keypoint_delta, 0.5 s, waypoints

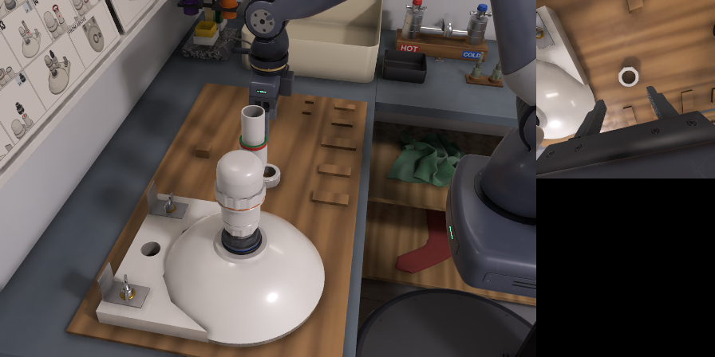R 9 579 835, 0 100 0, 19 0 98, 70. Base. Camera 1494, 1 65 76, 100 -2 0

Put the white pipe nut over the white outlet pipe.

R502627509499500500499500500 B500500500
